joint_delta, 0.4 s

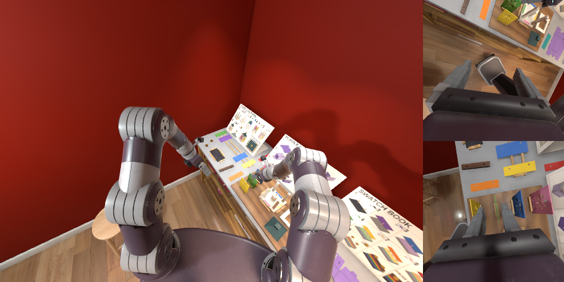R joints 9 49 33 77 93 23 43, 556 -181 171, 40 33 -86, 64 -77 0, 37. L joints 6 21 18 109 41 39 101, 430 135 345, 5 -41 -91, -63 -72 29, 94. Torso joints 890. Base. Camera 24 15 969, 70 12 -71, 18 -98 0

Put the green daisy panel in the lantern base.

R498503510487517506486501 B500500500
